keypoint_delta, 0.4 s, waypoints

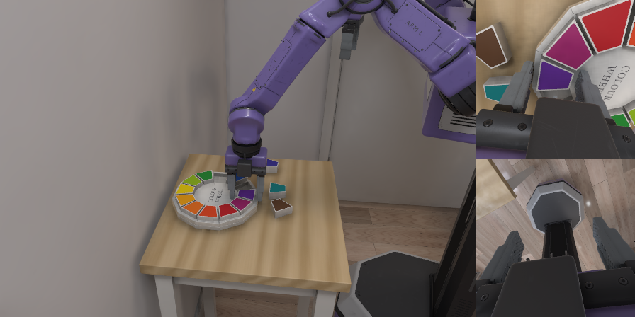R 316 312 1109, 0 100 0, 40 0 92, 94. L 15 569 768, 0 100 0, -99 0 13, 58. Camera 606, -1 52 85, 100 1 0

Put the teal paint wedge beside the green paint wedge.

R500500500 L530471515500500502500500499
